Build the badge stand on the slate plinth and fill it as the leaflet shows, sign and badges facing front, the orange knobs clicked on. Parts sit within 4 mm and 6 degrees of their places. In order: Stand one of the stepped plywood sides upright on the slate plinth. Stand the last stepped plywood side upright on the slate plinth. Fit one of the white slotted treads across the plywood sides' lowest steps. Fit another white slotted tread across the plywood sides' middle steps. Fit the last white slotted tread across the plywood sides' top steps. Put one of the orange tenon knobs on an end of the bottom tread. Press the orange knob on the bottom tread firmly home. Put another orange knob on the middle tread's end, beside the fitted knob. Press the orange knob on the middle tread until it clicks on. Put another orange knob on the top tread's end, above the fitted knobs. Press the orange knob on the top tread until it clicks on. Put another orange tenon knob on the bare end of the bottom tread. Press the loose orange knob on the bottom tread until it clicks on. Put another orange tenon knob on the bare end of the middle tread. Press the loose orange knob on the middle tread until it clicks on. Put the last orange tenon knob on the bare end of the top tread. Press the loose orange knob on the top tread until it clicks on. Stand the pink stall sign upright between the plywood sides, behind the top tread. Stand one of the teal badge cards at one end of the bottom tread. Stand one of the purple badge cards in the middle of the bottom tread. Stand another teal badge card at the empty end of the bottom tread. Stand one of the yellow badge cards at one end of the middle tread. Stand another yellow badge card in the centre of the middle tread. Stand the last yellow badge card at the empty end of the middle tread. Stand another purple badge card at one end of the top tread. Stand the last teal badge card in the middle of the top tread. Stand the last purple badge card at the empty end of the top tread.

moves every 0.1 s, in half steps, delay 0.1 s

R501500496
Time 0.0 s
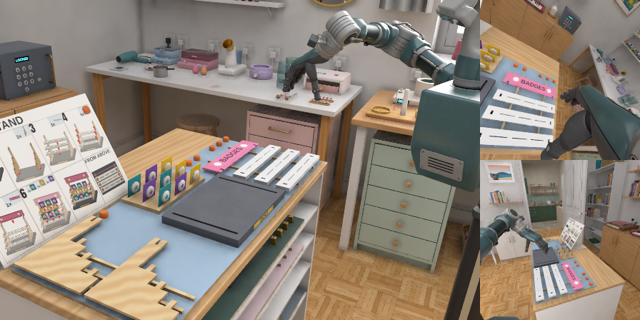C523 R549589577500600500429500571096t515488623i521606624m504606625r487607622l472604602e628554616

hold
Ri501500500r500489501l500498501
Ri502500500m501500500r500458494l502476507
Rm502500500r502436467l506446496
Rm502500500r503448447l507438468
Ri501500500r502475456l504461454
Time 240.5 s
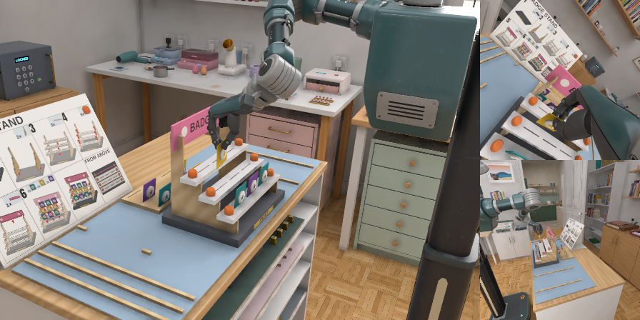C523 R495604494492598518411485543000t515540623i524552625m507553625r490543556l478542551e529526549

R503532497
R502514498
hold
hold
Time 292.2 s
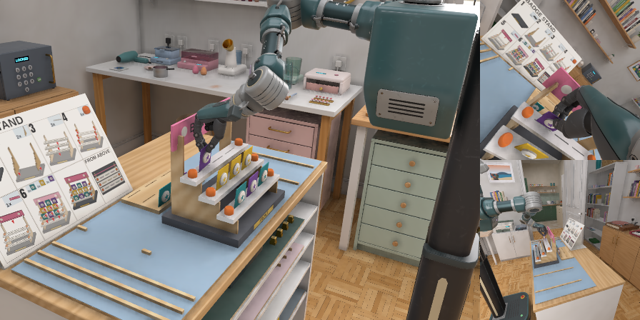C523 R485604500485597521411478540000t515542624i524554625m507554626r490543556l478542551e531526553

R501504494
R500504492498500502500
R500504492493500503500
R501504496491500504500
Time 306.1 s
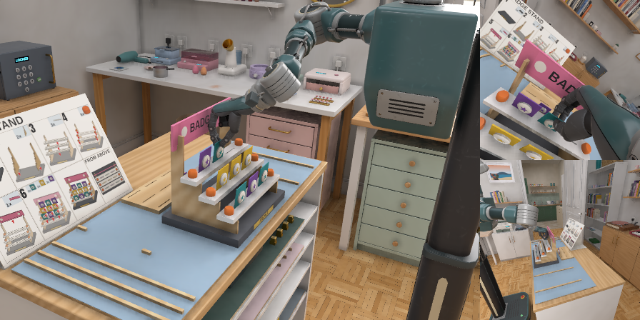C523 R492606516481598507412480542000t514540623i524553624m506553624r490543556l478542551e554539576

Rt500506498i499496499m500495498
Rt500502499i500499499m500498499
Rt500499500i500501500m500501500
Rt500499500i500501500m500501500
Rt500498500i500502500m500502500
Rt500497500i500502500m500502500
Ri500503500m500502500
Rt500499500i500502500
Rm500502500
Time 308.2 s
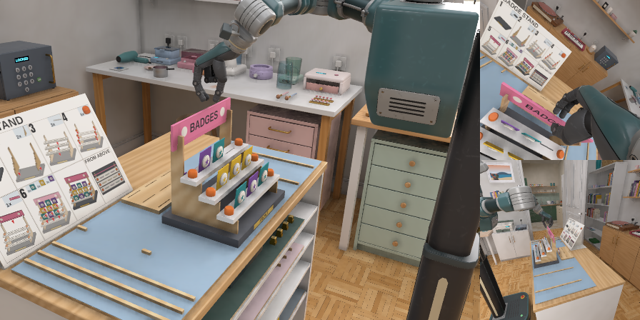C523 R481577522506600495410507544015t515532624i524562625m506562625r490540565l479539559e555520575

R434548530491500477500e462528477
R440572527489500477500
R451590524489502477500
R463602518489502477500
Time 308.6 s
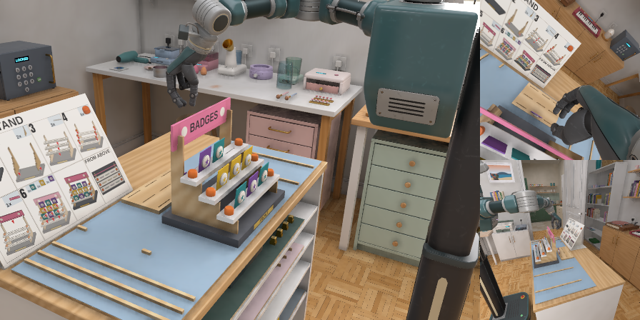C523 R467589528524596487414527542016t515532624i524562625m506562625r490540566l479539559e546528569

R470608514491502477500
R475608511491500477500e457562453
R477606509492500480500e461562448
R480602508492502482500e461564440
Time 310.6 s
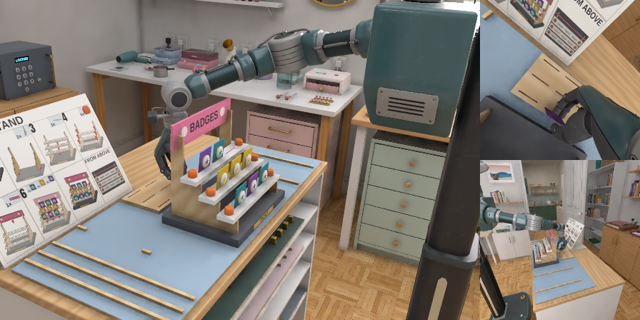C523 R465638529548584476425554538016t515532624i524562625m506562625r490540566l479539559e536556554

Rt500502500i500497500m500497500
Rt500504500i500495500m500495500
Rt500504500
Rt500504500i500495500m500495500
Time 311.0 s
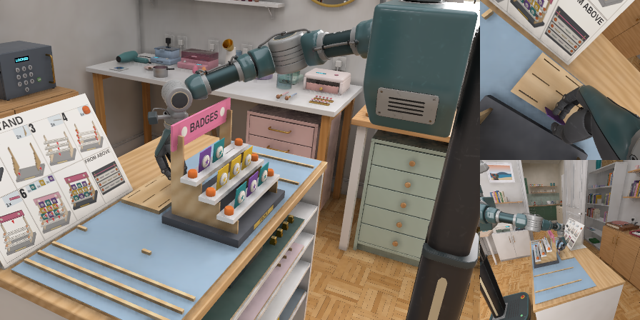C523 R465638529548584476425554538008t515535624i524558625m506558625r490540566l479539559e536556554

Rt500504500i500495500m500495500
Rt500504500i500495500m500495500
Rt500499500m500500499
Rt500506498i499498499m500497498
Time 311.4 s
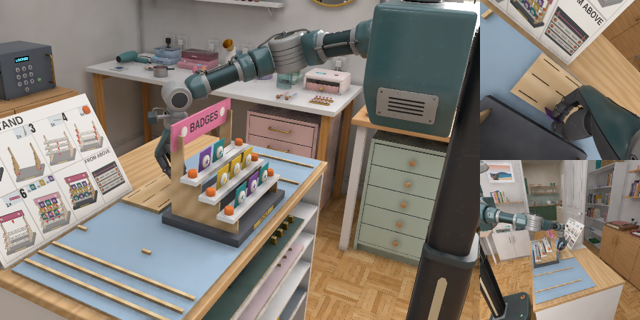C523 R465638529548584476425554538005t515535625i525555626m506556625r490540566l479539559e536556554

Rt501512496i498496498m499495497r500500497l500500498
Rt501516494i498494497m499493497l501500497
R503500497500500498500r500500497
R503500497t502514495r500500497l501501497
Rm500492497r500500497
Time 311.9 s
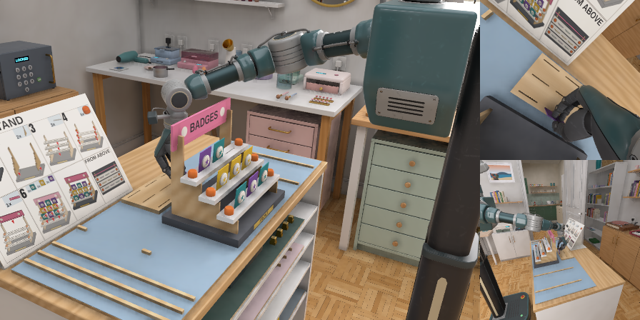C523 R464638529549584476425554538002t515537624i524554625m506556625r490540563l479539557e536556554

Rr500500497l500500498
Rr500500497l500500498
R505498497
R503490497m499492496r500501498l500501498
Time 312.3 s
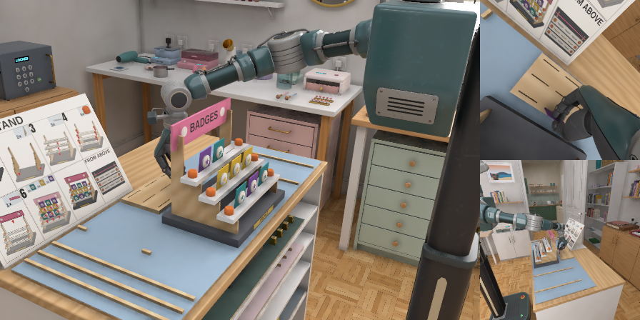C523 R464638529549584476425554538002t515537624i524554625m507556625r490540559l479540554e536556554

R503478497
R501456496e498474508
R500436498500500500500r499501499l500501498e501460515
R502416502503500505500t501509497i499494498
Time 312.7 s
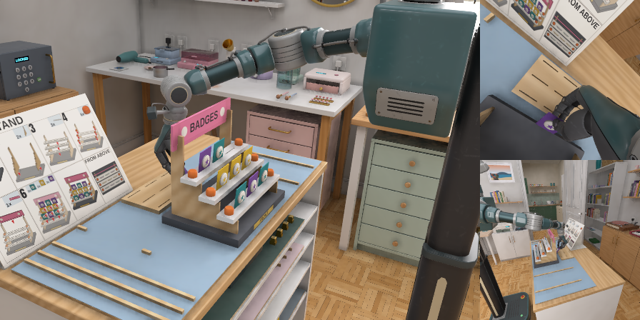C523 R464632529549584476425554538000t515541623i523553625m506553624r491541558l479541552e536550557

R507402504505500507500m500495498
R513394505506500512500r500501499
R517394506507500514500
R519394508509500514500e531436536
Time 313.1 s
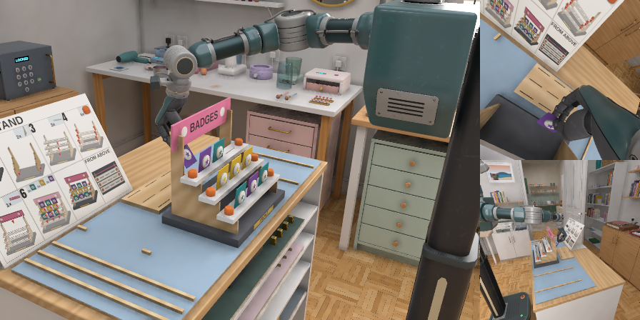C523 R466611531542588479421547540000t515540623i524553625m506553624r490542557l478542551e542538566

R517392508509500514500e530438530
R517392508511500515500e533440526
R519396506511498517500e535446525
R530400505511498517500e538450523
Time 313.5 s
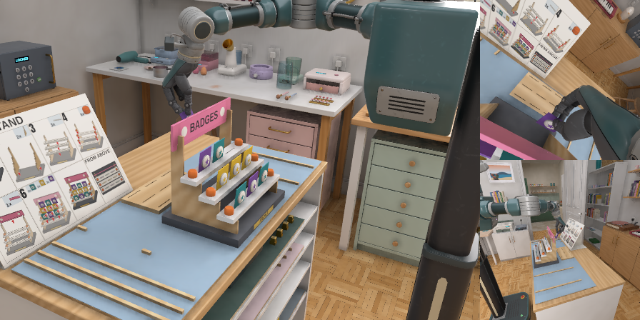C523 R469588534531594486416534543000t515540623i524553625m506553624r490542556l478542551e549525572

R539402501511500517500e546450525
R551420493512500517500
R560442487513498515500
R565472486511498515500
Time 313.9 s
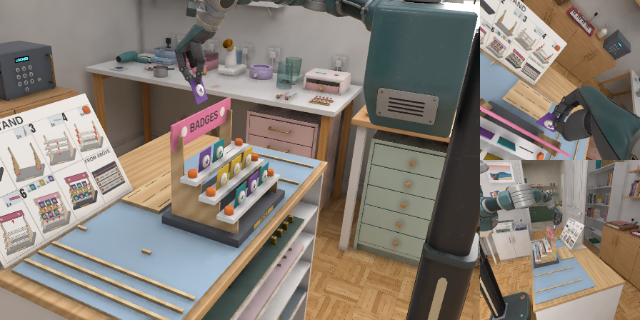C523 R478569534518598495413518545000t515540623i524553625m506553624r490542556l478542551e560515577

R567496485511498515500
R575528485513498513500
R577552485515498514500e536518521
R567572485515498514500t500510497m499494497r500501499e525528518
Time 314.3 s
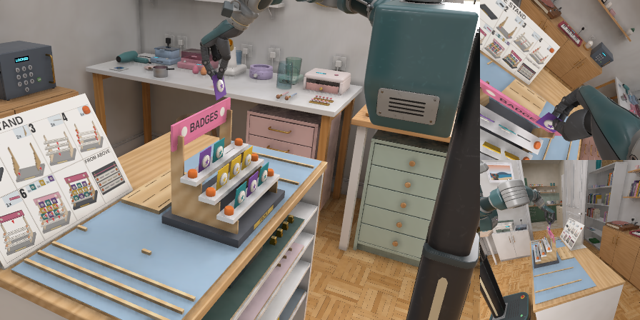C523 R493571532506600505411503545000t515540623i524553625m506553624r490542556l478542551e569517582

R553582485515498514500e506540510
R530584486515500516500e487548501
R507580485512498517500e477550495
R492570488511498515500
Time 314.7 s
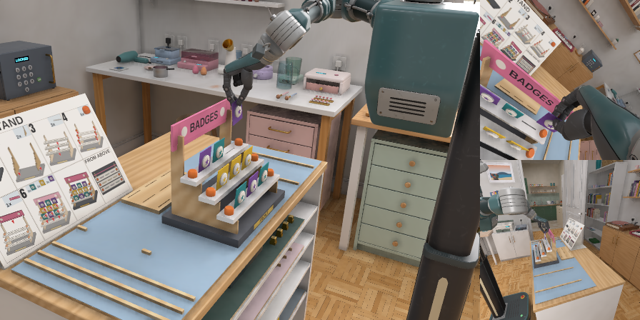C523 R502588531494599515411488544000t515540624i524553625m506553624r490543556l478542550e567526583

R488560491509498512500
R491544494505500507500
R499528496
R502512498
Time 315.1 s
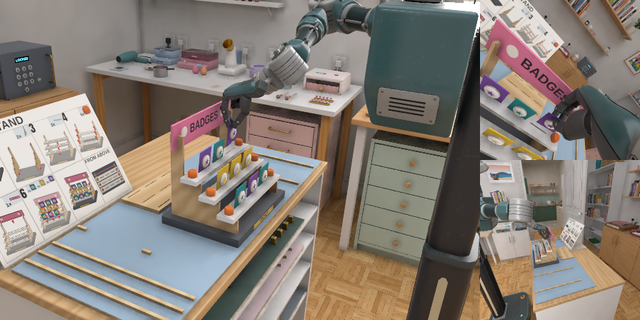C523 R500600529487597520412479542000t515541624i524553625m506553624r490543556l478542550e563534581

hold
hold
hold
R501500496
R503502497499498504500
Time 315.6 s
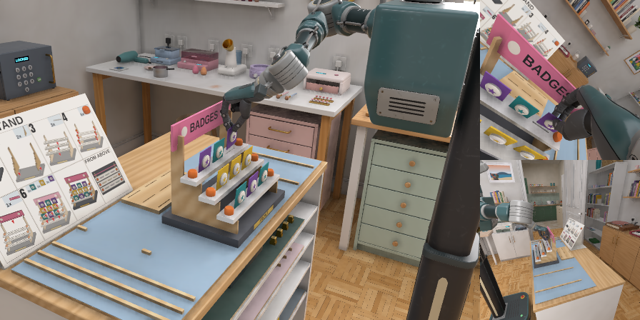C523 R500601530487597520412479542000t515541624i524553625m506553624r490543556l478542550e563534581

R505504497
R507504497497498503500
R505504497497498503500
R500506498
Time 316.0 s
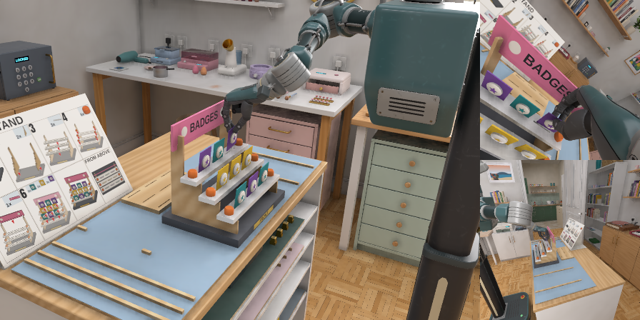C523 R501602530483597518412477541000t515541624i524553625m506553624r490543556l478542550e565536582

R498506498
R498504498
R498504500e498496498
R498504500t499509496
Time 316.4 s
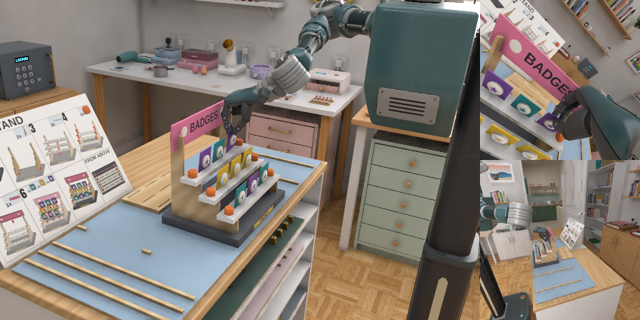C523 R500603530483597518412477541000t515541624i524553625m506553624r490543556l478542550e565536582

R498502498
R501504494
R500504492498500502500
R500502492495500503500
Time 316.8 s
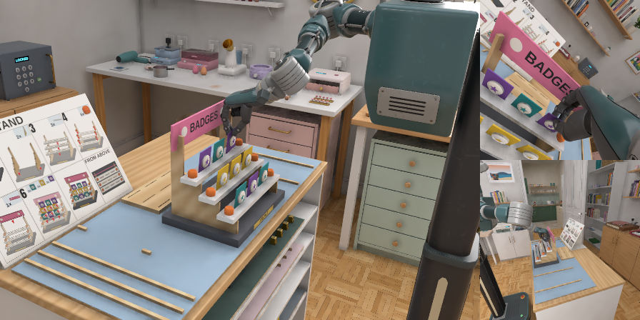C523 R500604529483597517412477541000t515540623i524553625m506553624r490543556l478542550e565536582

R501502496493500505500
R502504498491500504500
R503504503491500504500
R505504505493500505500
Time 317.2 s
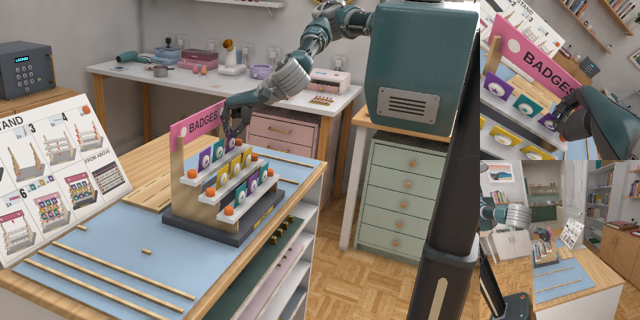C523 R500605529480597511412477543000t515540623i524553625m506553624r490543556l478542550e568538584

R503504505493500503500
R502504502492500498500
R500504502495500497500
R500504502497500497500
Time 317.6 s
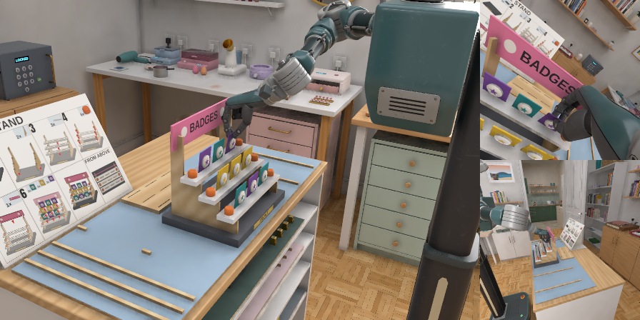C523 R500606531480598506412480544000t515540623i524553625m506553624r490543556l478542550e572538585

R500504500498500498500
hold
R501500496
hold
hold
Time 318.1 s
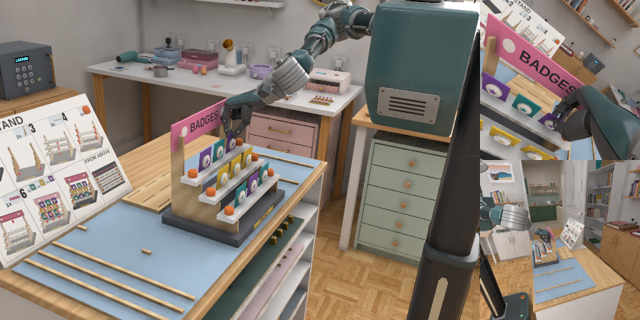C523 R500606531481598505412481544000t515540623i524553625m506553624r490543556l478542550e572538585

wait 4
Rt500505499i499496499m500496499
Rt500501500i500499500m500499500
Rt500499500i500501500m500501500
Rt500499500i500502500m500502500
Rt500498500i500502500m500502500
Rt500497500i500503500m500503500
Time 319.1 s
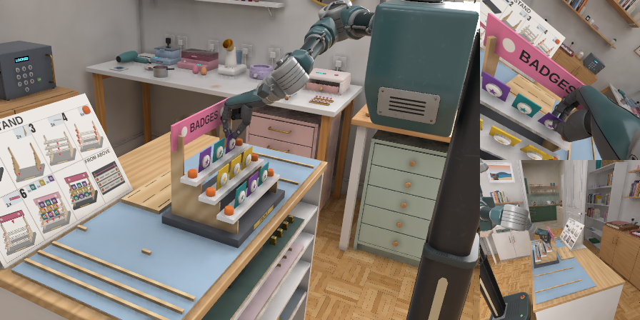C523 R500606531481598505412481544001t515538623i524555625m506555625r490543556l478542550e572538585

hold
Rt500499500i500504500m500503500r500499502l500499501
Rt500498500m500503500l501497503
Ri500503500r500499505l500499504
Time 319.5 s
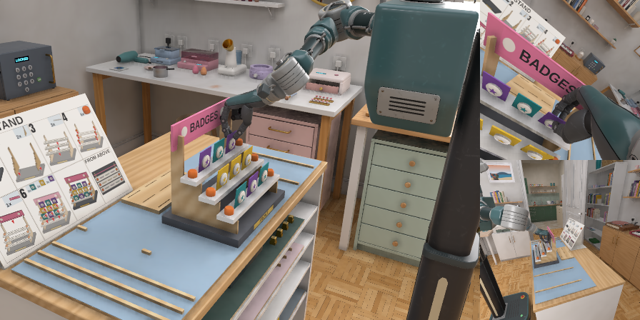C523 R500607531481598505412481544007t515536623i524559625m506558625r490542557l478540552e572538585

R503496497t500497501m500502501r500499504l500499503
R505488497r500499507l500500506
R507478495r500499505
R508464492r500499504
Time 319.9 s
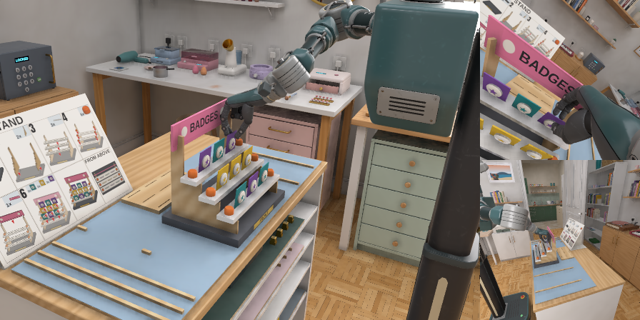C523 R501604531481598505412481544012t514533624i524560625m506560626r490540564l478539558e573537586

R510452482r500500502
R508442467l501500501
R503436453
R498430446e455458479
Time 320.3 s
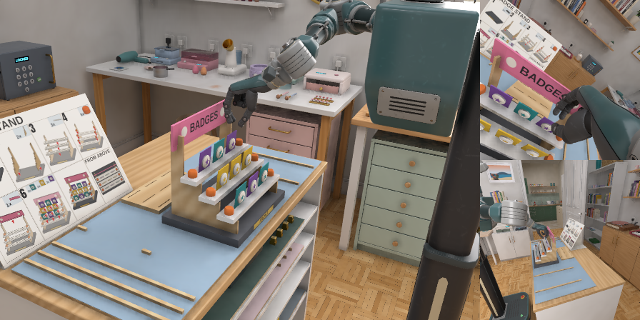C523 R502592525481598505412481544012t514533624i524560625m506560626r490540566l479539559e569532584

R496428446e454450477
R497436452e462458479
R500452465e475474484
R501470478e486482491
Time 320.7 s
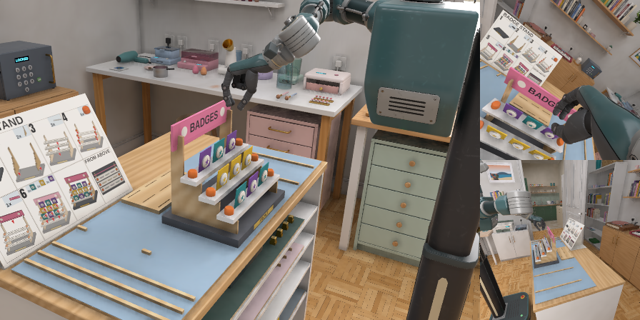C523 R501579515481598505412481544012t514533624i524560625m506560626r490540566l479539560e560523579

R501482486
R500492492
hold
hold
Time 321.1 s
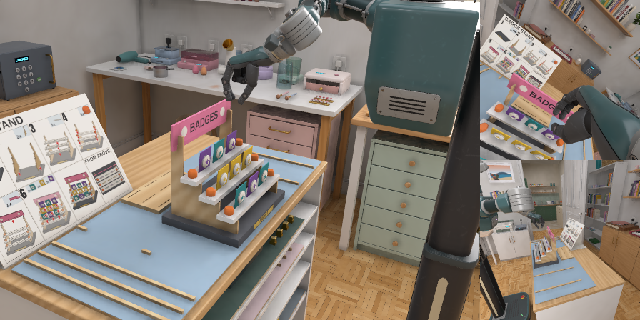C523 R501577514481598505412481544012t514533624i524560625m506560626r490540566l479539560e559522578

hold
hold
hold
hold
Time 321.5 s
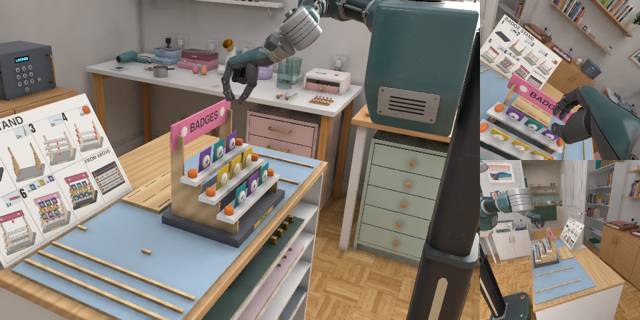C523 R501577514481598505412481544012t514533624i524560625m506560626r490540566l479539560e559522578

hold
hold
hold
hold
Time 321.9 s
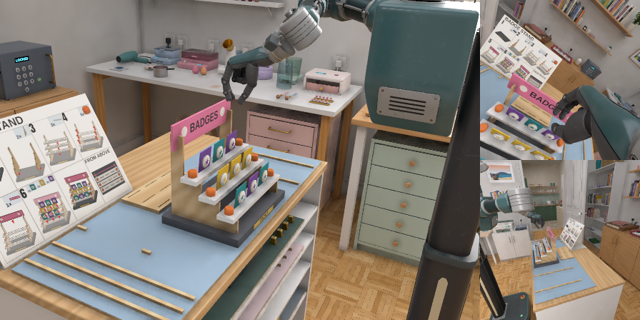C523 R501577514481598505412481544012t514533624i524560625m506560626r490540566l479539560e559522578

done
